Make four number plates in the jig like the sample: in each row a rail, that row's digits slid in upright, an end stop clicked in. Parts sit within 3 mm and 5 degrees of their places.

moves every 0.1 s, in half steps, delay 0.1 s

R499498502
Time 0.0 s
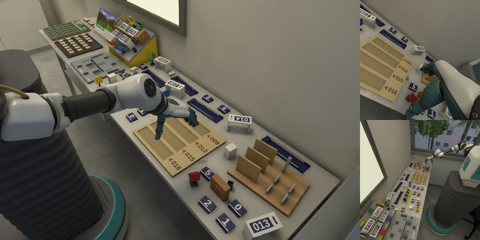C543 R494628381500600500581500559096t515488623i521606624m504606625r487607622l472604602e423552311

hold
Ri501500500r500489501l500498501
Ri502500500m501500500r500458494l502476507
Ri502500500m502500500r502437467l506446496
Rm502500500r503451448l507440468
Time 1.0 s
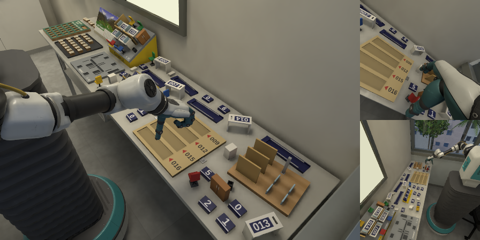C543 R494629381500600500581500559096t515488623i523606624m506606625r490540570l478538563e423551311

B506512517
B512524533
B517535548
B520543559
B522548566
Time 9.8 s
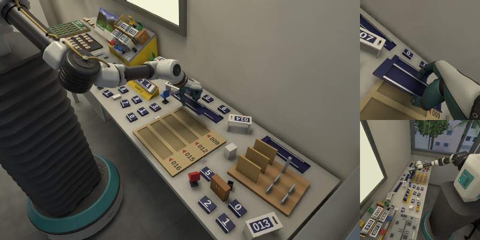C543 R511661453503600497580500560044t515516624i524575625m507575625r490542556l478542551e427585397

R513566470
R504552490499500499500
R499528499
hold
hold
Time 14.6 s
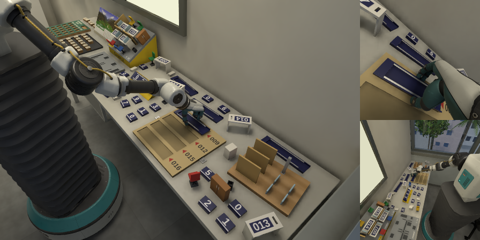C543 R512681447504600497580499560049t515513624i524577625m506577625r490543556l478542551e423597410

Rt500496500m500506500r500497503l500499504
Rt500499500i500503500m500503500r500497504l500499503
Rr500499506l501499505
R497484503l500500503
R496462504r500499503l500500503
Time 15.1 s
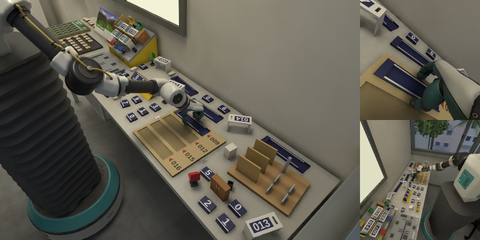C543 R512681447503600497580499560058t515510624i524583625m506583625r490540562l478540556e423597410

R494438506500502500500t500501500r500500502
R491414503503508500500r500500502l500500501
R487408504504516501500l500500501
R483416506507522501500
R480432508511528503500l501499502
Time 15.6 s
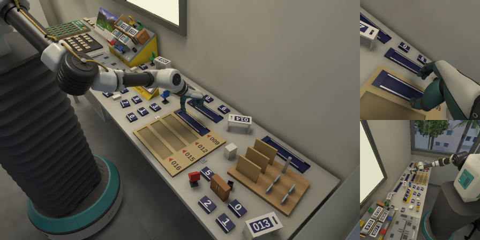C543 R511662448503600499585498553057t515511624i524583625m506583625r490540565l478540558e425586396

R479454510513532504500
R480474508513534504500l501499501
R480488508511536503500
R480494508511536503500
R479496507511534503500
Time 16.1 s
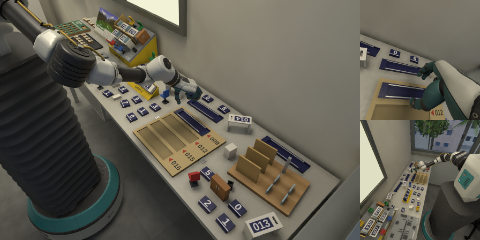C543 R506654451502600509597496525057t515511624i524583625m506583625r490540566l479539560e428574388

R479500507511532503500
R480504506511532503500
R484504507508528503500
R490502504504516501500
hold
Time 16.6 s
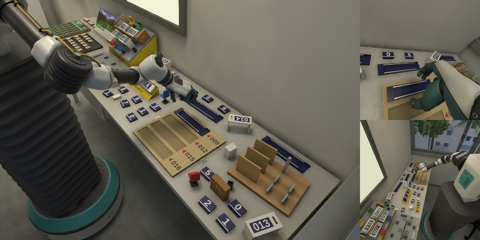C543 R502655452503598517600497498057t515511624i524583625m506583625r490540566l479539560e425579388

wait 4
R500498500
hold
hold
hold
B500500502
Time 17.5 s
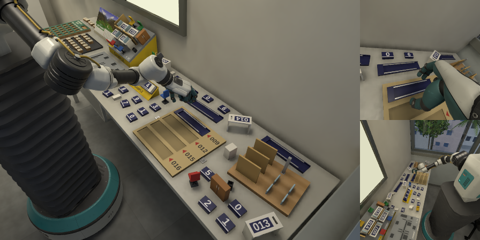C543 R502656452503598517600497497057t515511624i524583625m506583625r490540566l479539560e424580388

B499501508
B497503518
B496505529
B494506539
B493507548
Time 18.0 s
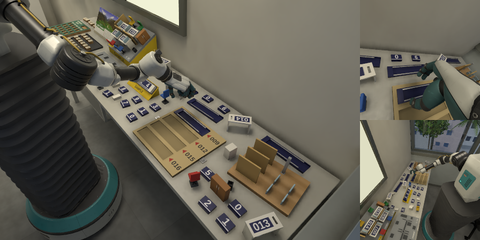C543 R500656463502598518600497504057t515511624i524583625m506583625r490540566l479539560e426580393

B492508556
B491509563
B489510569
B488511574
B488511578
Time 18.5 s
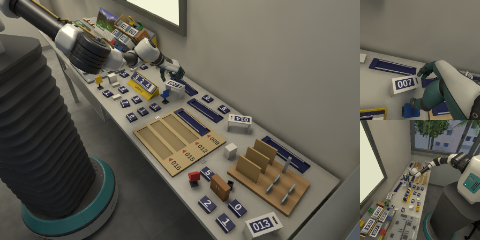C543 R487656500498598517596497526057t515511624i524583625m506583625r490540566l479539560e431580413

B488511579
B488511579
B488511578
B489511576
B490510571
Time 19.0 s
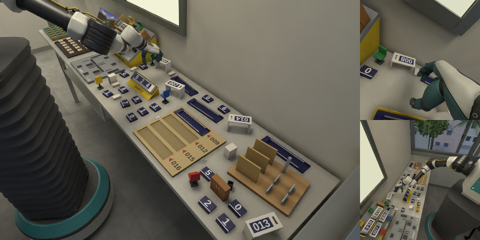C543 R458656542493598516584497554057t515511624i524583625m506583625r490540566l479539560e431580442

B490509566
B491508560
B492508550
B494506542
B495505532
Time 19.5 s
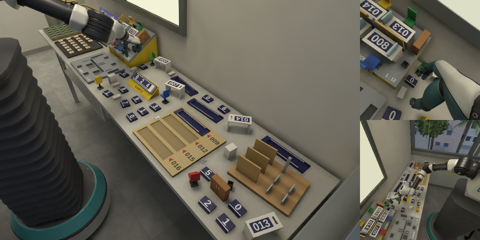C543 R430656566490598514570497571057t515511624i524583625m506583625r490540566l479539560e424580465

B497503522
B499502511
hold
hold
hold
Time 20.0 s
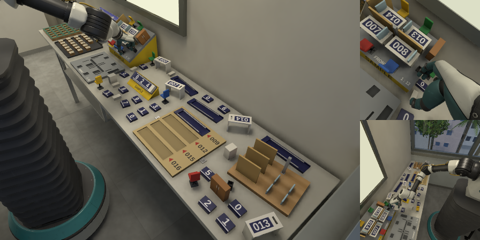C543 R422656572489598514566497575057t515511624i524583625m506583625r490540566l479539560e421580471

hold
R500494500500502500500
R510488501502508502500
R520484502502514504500
R530488503503520506500
R536492506503524506500
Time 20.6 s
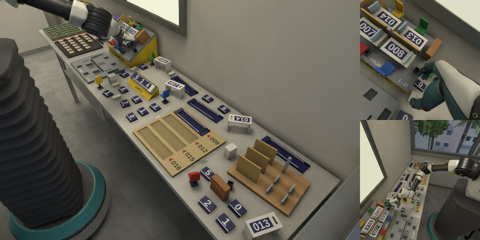C543 R424654572488598515570498571057t515511624i524583625m506583625r490540566l479539560e423577472

R534500503503522506500
R526504503504518504500
R514504501502510502500
R504500500500504500500
hold
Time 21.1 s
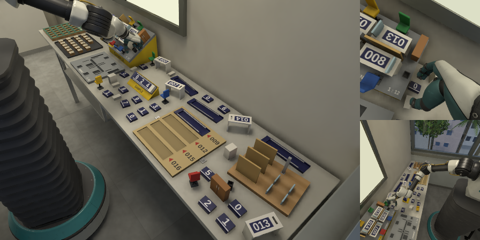C543 R432655573486597520581500558057t515511624i524583625m506583625r490540566l479539560e422578473

hold
R496516496t500494500i500506500m500506500
R497540494t500487500i500514500m500514500
R498562496i500512500
R498570498
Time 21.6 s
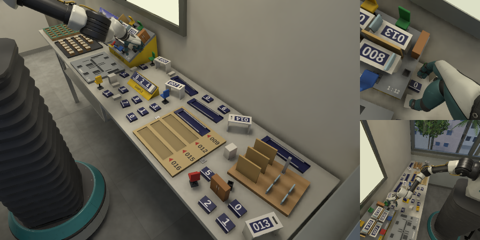C543 R432659573486597520582500558070t515505625i524590626m506589625r490540566l479539560e419584472

R496568500
R496558500
R496544500
R498532498
R498522498
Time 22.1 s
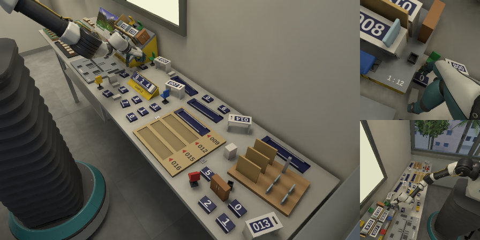C543 R432676573486597520581500558084t515498624i524596625m506596625r490540566l479539560e405600474

R498514500
R498508500
R498504498
R499500488
R502500476
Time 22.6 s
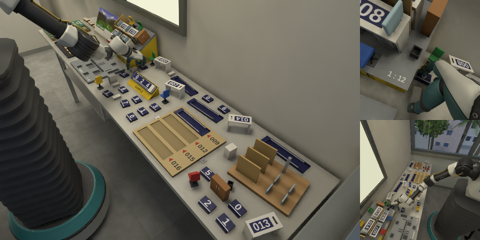C543 R432681573486597520582499558084t515498624i524596625m506597625r490540566l479539560e402603475

R503498468
R503498468
R500496480m500499501
R499494492m500498501
R498486500
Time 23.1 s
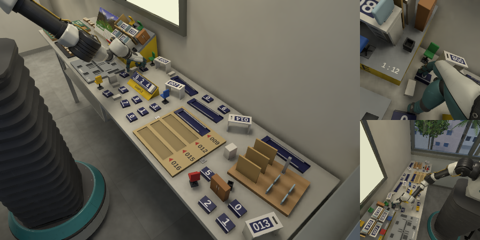C543 R433681566487597520582499558084t515498624i524596625m507597625r490540566l479539560e406600469

R498476500
R498464500m500500499
R502454500498500500500
R512444503492500495500m500501500
R521440506489500491500
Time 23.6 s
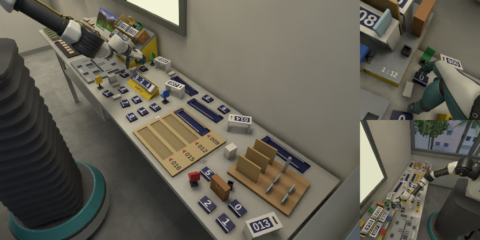C543 R433674566486597520582500558083t515498624i524596625m507596625r490540566l479539560e411595468

R535456510483500488500
R543478512477500486500
R541496512479500486500
R531506507483500488500
R516506502491500493500
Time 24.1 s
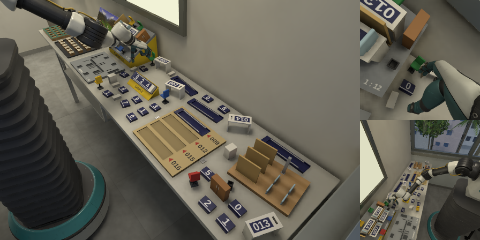C543 R443666568497600504582500558084t515498624i524596625m507596626r490540566l479539560e414590475

R502500500
R498496498500500498500
hold
R498494500t500506500i500494500m500495500
R498484500t500512500i500488500m500489500
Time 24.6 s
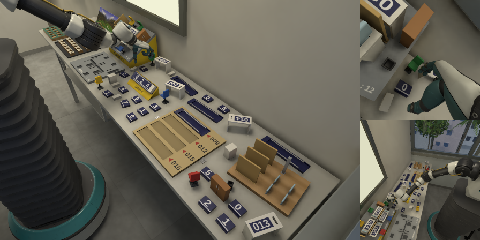C543 R445667568500600500582500558084t515498624i524596625m507596626r490540566l479539560e411593477

R498472500t500512500i500489500m500488500
R500468500t500511500i500489500m500488500
R502472502t500501500i500499500m500499500
R500482502t501510500i499495500m500496499r500500499l500500498
Rt500503500i500496500m500495500r500500501l500500499
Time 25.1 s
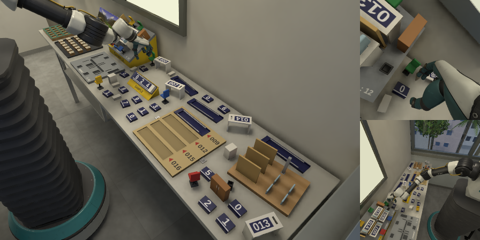C543 R446662569500600500582500558055t515512624i524581626m507582626r490540566l479539560e415588477

Rt500503500i500495500m500495500r500500501l500500501
Rt500504500i500497500m500497500r500501500l500500501
Rt500499500i500499500
R498506500t501509499i500495499m500494499r500500498l500500499
R498520500t500499500i500501500m500499500r500500501l501500500
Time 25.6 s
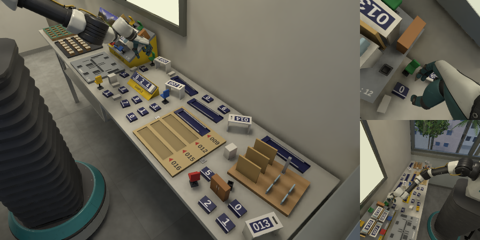C543 R446662569500600500582500558044t515518625i524577626m507577625r490541566l479539560e415588477

R498544498i500501500m500501500r500500501l501500500
R498566498
R496568500
R496558500
R496544500
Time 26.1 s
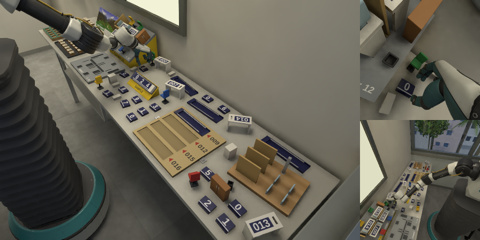C543 R446675569500600500582500558045t515517625i524576625m507577625r490541566l479539559e405598480

R496532498
R498520498
R498514498
hold
hold
